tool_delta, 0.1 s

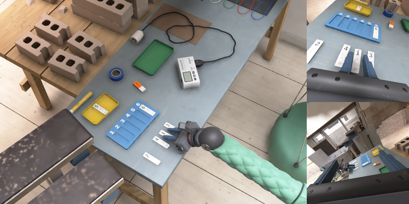R 111 1107 1237, -63 7 -77, -72 30 62, 110. L 15 1404 784, -71 56 42, 51 0 86, 27. Camera 1424, -3 83 55, 100 3 0

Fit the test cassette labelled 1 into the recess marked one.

R500500500500500500500 L498499502500500500500
